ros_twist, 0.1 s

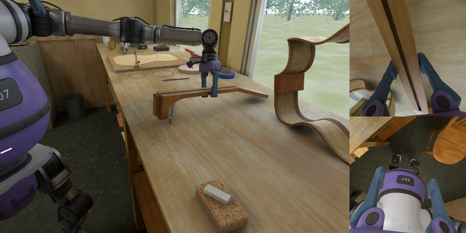R 308 25 1240, 0 0 -100, 0 -100 0, 100. L 644 478 942, 16 -35 -92, -75 56 -35, 45. Camera 833 -307 1249, -35 81 -46, 92 40 1

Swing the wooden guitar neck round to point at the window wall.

right_twist: {linear: {x: 0.000, y: 0.000, z: 0.000}, angular: {x: 0.00, y: 0.00, z: 0.00}}
right_gripper: {position: 0.100}
left_twist: {linear: {x: -0.035, y: 0.031, z: -0.038}, angular: {x: -0.01, y: -0.02, z: -0.36}}
left_gripper: {position: 0.035}
